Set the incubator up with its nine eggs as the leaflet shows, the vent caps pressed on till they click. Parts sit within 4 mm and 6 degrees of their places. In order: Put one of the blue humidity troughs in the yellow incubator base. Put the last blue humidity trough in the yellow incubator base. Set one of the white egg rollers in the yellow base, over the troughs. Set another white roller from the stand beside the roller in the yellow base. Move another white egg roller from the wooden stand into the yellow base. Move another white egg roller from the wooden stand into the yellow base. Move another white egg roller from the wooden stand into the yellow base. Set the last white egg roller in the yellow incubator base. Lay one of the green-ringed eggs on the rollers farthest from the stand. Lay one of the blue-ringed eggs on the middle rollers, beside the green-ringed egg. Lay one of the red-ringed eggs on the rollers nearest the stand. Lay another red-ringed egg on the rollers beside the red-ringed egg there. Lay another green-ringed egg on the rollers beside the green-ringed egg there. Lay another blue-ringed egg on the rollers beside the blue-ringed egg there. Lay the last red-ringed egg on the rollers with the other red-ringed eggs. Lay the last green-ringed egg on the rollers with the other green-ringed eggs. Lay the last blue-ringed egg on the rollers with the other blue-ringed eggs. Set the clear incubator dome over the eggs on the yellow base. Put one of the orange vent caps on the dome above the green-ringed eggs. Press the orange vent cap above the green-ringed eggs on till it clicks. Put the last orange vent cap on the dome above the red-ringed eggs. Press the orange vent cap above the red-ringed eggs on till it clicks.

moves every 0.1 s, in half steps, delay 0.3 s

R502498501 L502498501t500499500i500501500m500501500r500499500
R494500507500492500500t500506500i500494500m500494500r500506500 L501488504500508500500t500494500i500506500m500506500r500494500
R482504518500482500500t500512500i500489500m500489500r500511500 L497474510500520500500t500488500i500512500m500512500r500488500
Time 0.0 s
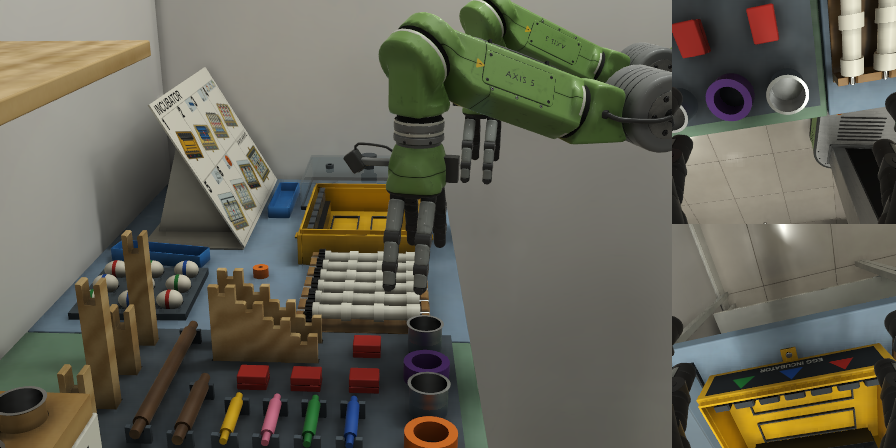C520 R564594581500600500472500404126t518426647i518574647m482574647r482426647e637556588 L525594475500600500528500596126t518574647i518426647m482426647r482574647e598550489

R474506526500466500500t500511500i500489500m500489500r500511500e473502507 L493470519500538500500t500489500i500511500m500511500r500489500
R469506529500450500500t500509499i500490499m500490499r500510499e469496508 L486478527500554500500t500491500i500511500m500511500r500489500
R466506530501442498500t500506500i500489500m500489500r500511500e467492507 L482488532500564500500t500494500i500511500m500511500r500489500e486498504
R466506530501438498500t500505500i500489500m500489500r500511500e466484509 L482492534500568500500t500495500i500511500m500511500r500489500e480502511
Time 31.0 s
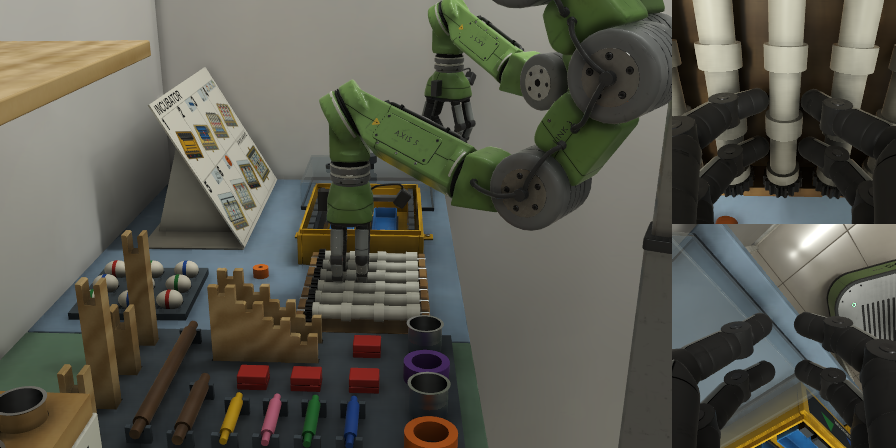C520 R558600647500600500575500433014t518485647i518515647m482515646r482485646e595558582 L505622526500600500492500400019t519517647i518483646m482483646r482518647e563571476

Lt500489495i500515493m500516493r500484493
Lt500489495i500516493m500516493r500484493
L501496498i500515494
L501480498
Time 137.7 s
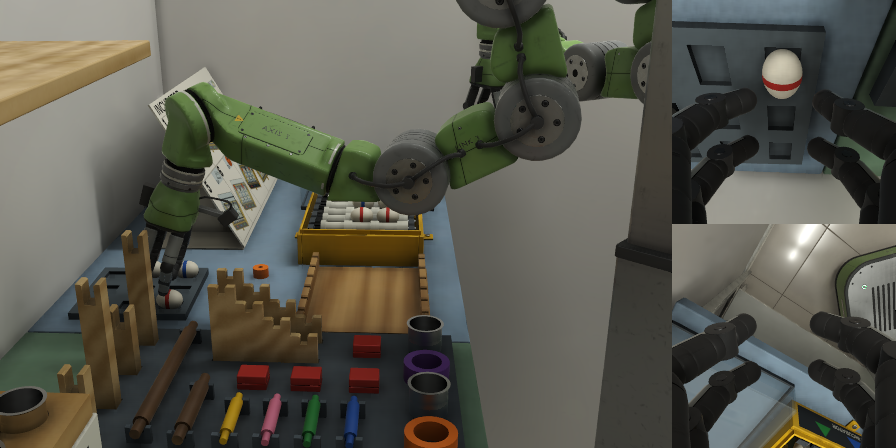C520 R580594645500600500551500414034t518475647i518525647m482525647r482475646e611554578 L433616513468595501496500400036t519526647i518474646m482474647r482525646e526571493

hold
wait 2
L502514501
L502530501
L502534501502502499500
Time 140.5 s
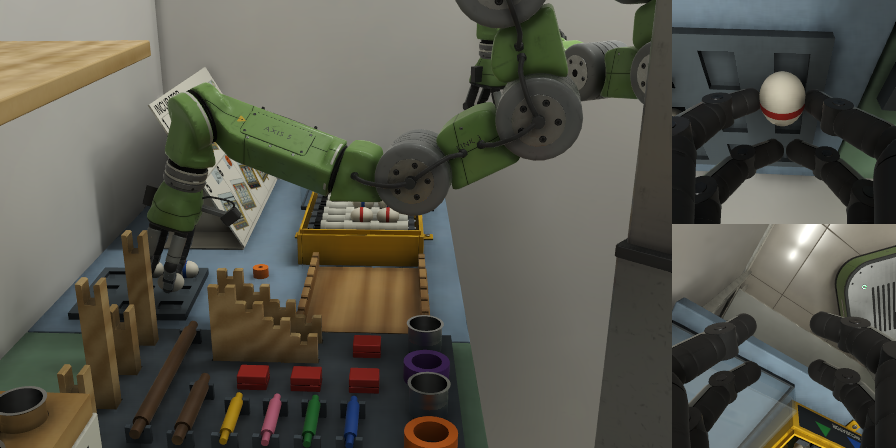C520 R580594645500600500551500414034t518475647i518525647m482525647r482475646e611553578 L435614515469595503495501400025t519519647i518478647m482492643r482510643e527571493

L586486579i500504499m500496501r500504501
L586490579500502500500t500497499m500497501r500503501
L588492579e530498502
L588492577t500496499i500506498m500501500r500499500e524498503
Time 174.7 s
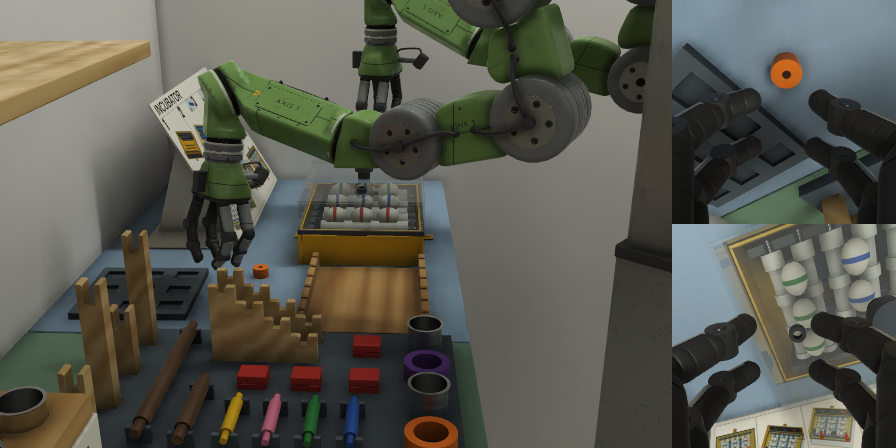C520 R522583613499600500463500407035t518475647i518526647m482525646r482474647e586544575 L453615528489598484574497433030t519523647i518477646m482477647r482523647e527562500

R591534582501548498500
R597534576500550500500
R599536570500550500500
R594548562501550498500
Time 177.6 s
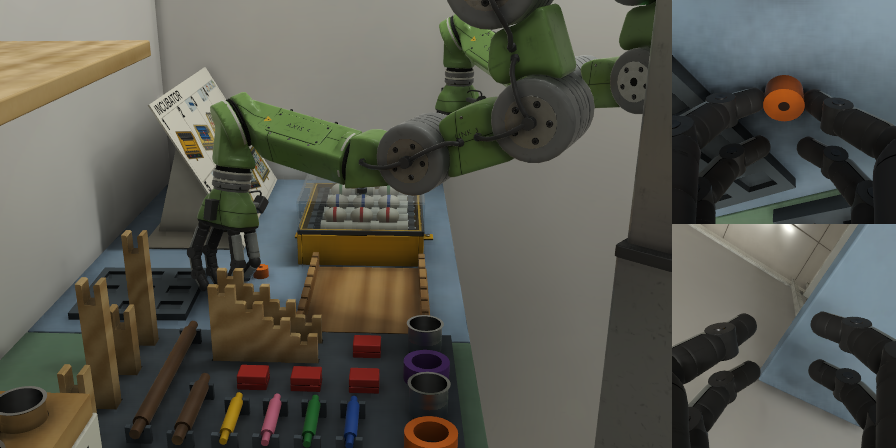C520 R564608651500600500412500453035t518475647i518525647m482525646r482474647e603561586 L454626527486597480583501444023t519519647i518480647m482484647r482517646e529567500

L510420509501508498500m500504499r500495499
L517402521501516498500t500489496i500516495m500503499r500497499
Re499498502 L531402544501526498500t500490497i500514496m500502500r500498500e503470511
Re499496502 L546418565501532496500t500492497i500512496m500501500r500500499e506484516
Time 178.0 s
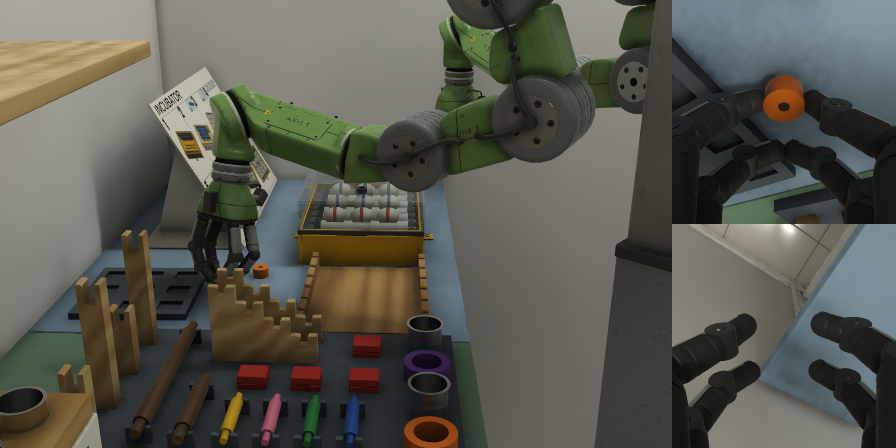C520 R564608651500600500412500453035t518475647i518525647m482525646r482474647e603561586 L454621527486597481582501443021t519518646i518481646m482494642r482507642e529565500

L558442581501534496500t500493498i500511497m500499501r500501501
L563460591501534498500t500494498i500509497m500497501r500503501
L568470596501534498500t500495498i500508497m500496501r500503501
L568472598503534497500i500507498m500496501r500504501
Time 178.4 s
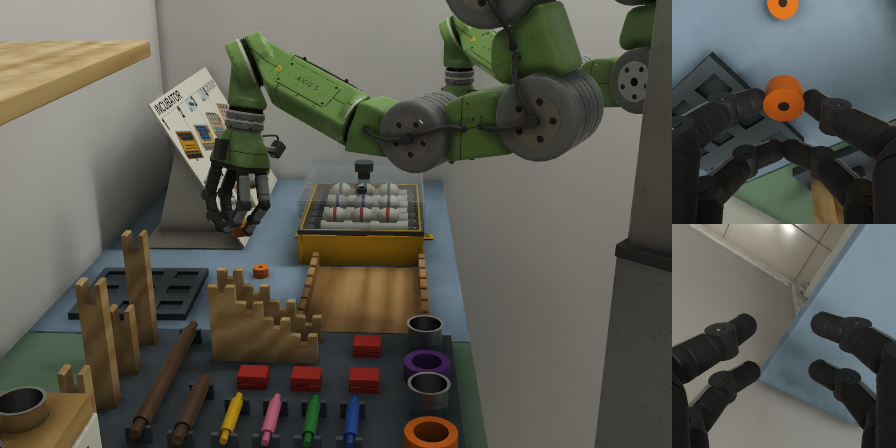C520 R564608651500600500412500453035t518475647i518525647m482525646r482474647e603560586 L460602536484597484572500430021t519518647i518481647m482494643r482507643e531560501

L566472596502534499500t500496498i500506498m500497501
L566472596502536499500t500494498i500509497m500501500r500500501
L566472596501536498500t500491497i500512496m500504498r500496498
L567472594500534500500t500489496i500515495m500507497r500493497
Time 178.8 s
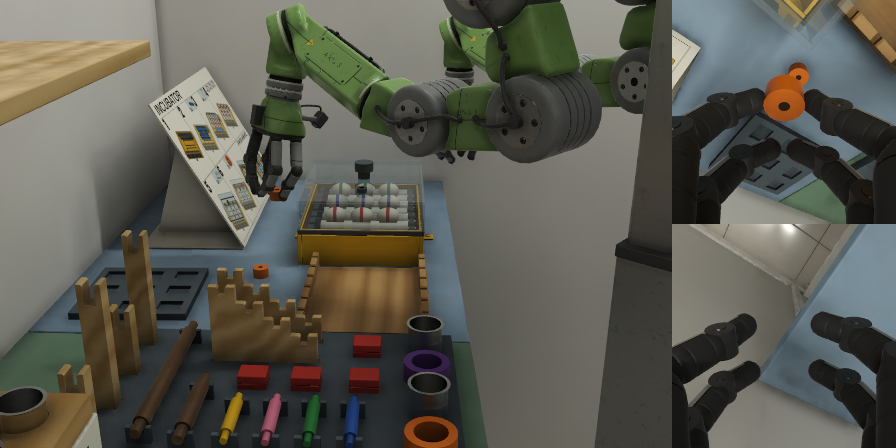C520 R564608651500600500412500453035t518475647i518525647m482525646r482474647e603560586 L474595556481598489552500415022t519519647i518481647m482490644r482511644e534556507

L567472594502534501500t500490497i500514495
L566472596502534501500m500502499r500498499
L566470596502534501500t500491497i500512496r500499500
L567474594501534502500t500492497i500511496m500499500r500500501
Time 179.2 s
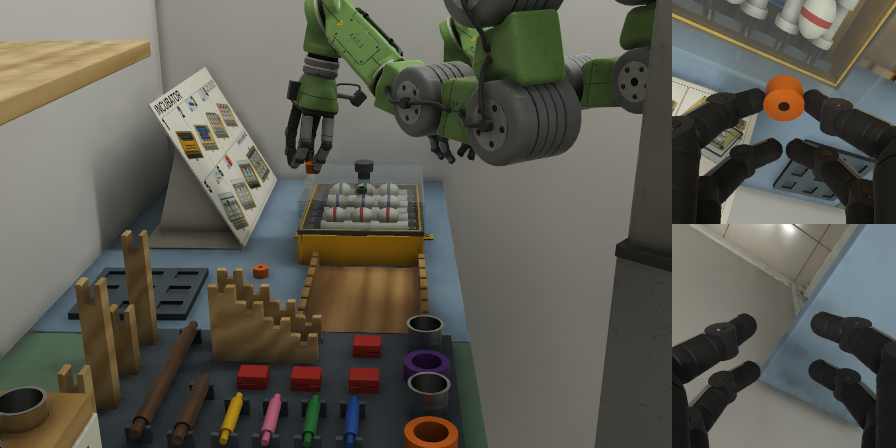C520 R564608651500600500412500453035t518475647i518525647m482525646r482474647e603560586 L488589576479598493529500404021t519518646i518481646m482493643r482508643e535551515

L564494589501532502500t500493498i500510497m500498501r500502501
L557516583501526502500i500509497m500498501
L538536555502516501500t500494498m500498501r500502500
L518542524i500508498m500498501r500502501
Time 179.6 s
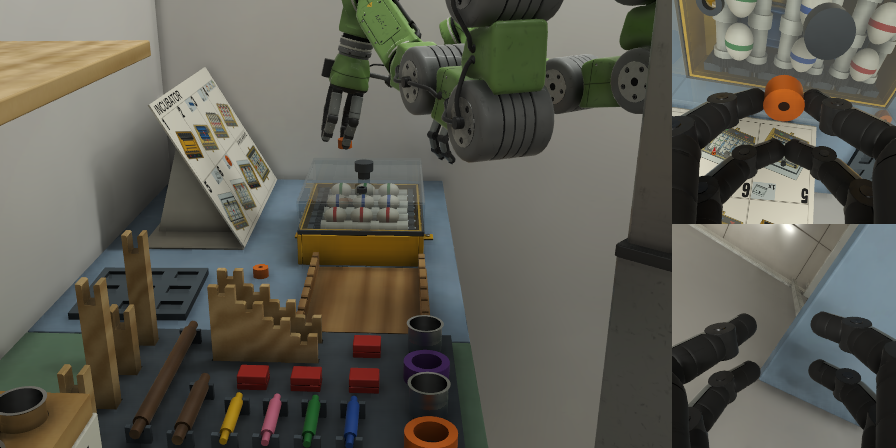C520 R564608651500600500412500453035t518475647i518525647m482525646r482474647e603560586 L502584597477597499505500400021t519518647i518481646m482493643r482508643e538547527

L503530503502502501500t500495498i500507498m500498501r500502501
L499512496
hold
hold
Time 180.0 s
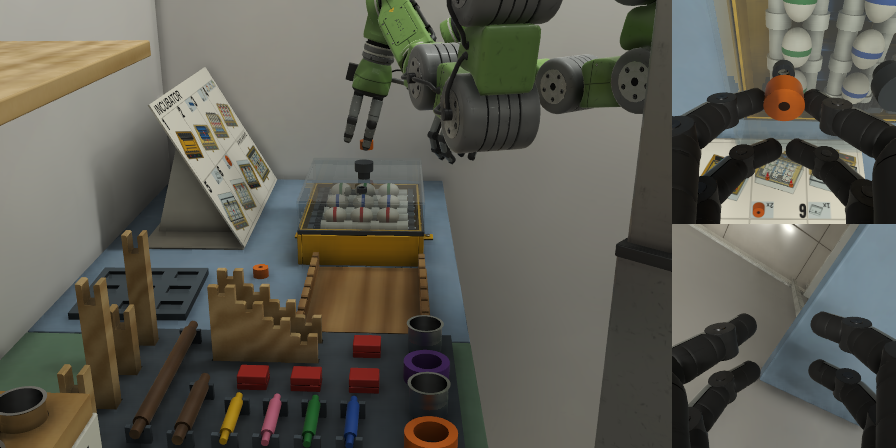C520 R564608651500600500412500453035t518475647i518525647m482525646r482474647e603560586 L511590610476597502492500400021t519518647i518481647m482491644r482510644e541548535

Lt500494498i500509497m500501500
Lt500493498r500499500
L497500495
hold
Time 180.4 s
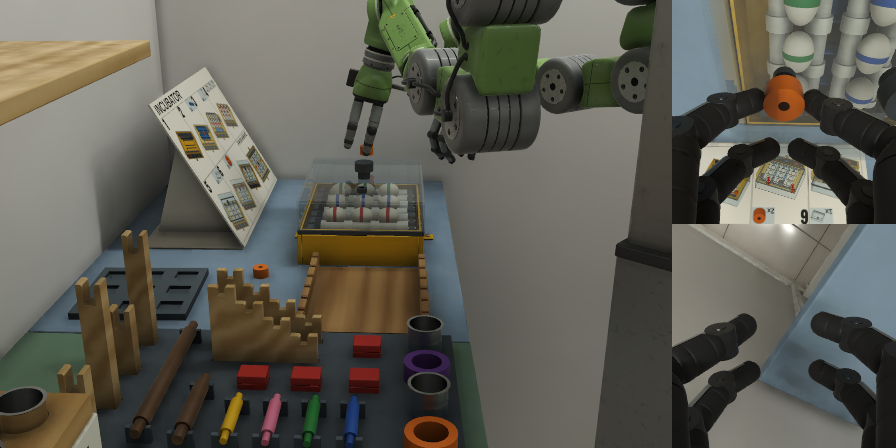C520 R564608651500600500412500453035t518475647i518525647m482525646r482474647e603560586 L511591609476597502492500400022t519518647i518481647m482490644r482511644e541549535

Lt500494498m500499500
Lt500495498i500507498r500502500
Lm500498500
Li500506498r500503500
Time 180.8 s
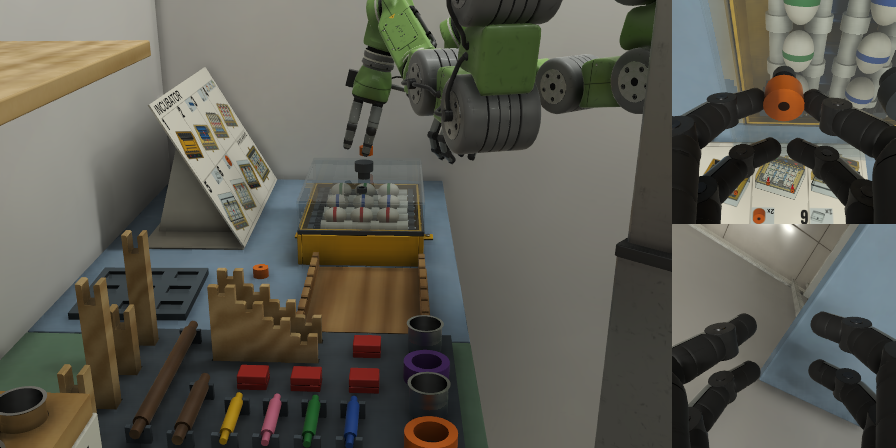C520 R564608651500600500412500453035t518475647i518525647m482525646r482474647e603560586 L510592609476597502492500400021t519518647i518481647m482491644r482510644e541550534

L499504498t500494498i500508497m500500499r500499500
L499514498t500492498i500511497m500503499r500496499
L501520498t500491497i500514495m500506498r500494498
L501522496t500490497r500495498
L501516496t500492497i500512496m500502499r500498499
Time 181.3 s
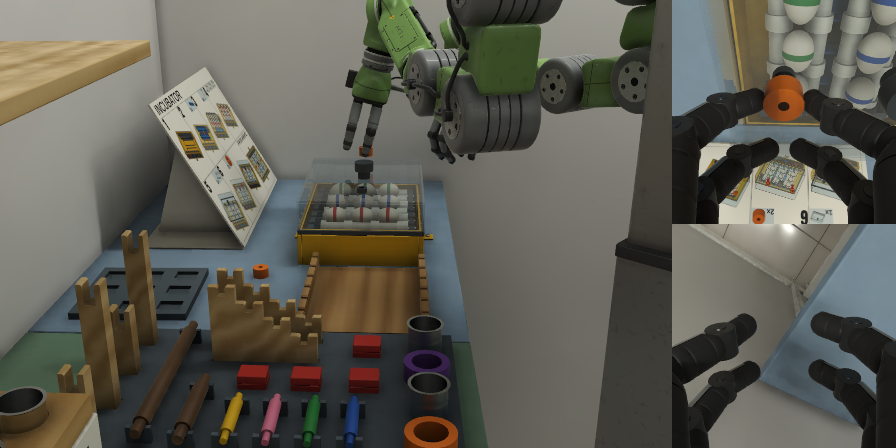C520 R564608651500600500412500453035t518475647i518525647m482525646r482474647e603560586 L510592609476597502492500400022t519518647i518481646m482490644r482512644e541550534

Lt500493498i500510497m500498501r500501501
L501502498t500494498i500508497m500497501r500503501
Lt500495498i500507498m500496502r500504501
Lt500496498i500506498m500496501r500505501
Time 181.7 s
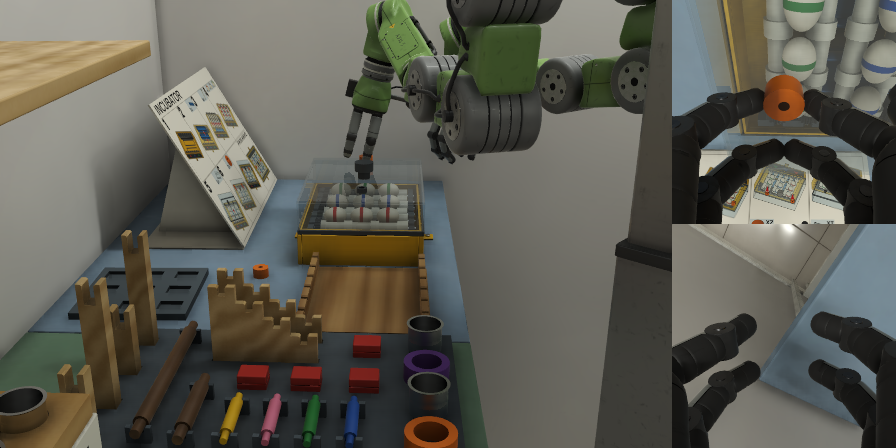C520 R564608651500600500412500453035t518475647i518525647m482525646r482474647e603560586 L510596609476597502492500400021t519518647i518481646m482493643r482508643e541552534

Lt500498499i500503499m500499500r500501500
Lt500500501i500501500m500502499r500497499
Lt500501500i500499500m500502499r500498499
L499498496t500501500i500498500m500500499r500499500
